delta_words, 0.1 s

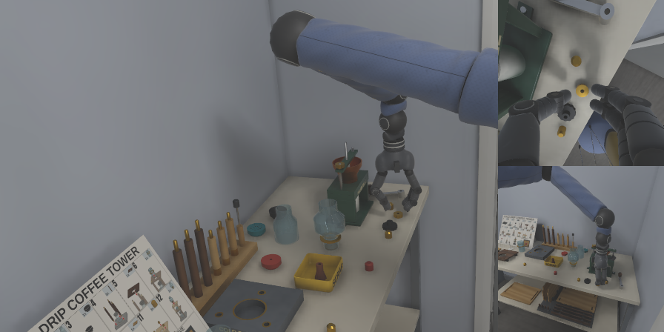R 345 791 1522, 1 100 0, 100 -1 -9, 33, tips 0 -29 177, 15 27 178, -15 27 178. Base. Camera 1620, -5 37 93, 99 13 0

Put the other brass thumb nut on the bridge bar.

R down 21 away 1 tipaway 0 open 1t500501500i500500500m500500500
